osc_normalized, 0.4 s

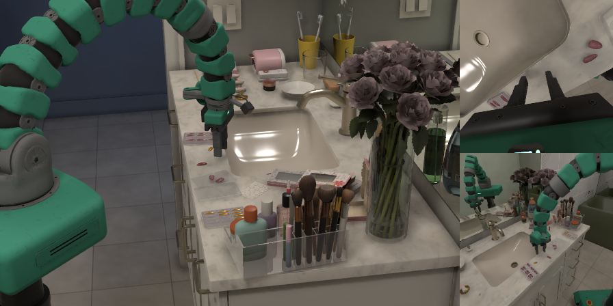R 617 -86 34, 0 0 -100, -94 -35 0, 37. Camera -801 -1218 934, 71 55 -45, 60 -80 -3

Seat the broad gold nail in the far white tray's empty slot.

[0.161, 0.321, -0.018, 0.001, 0.007, -0.071, 0.32]
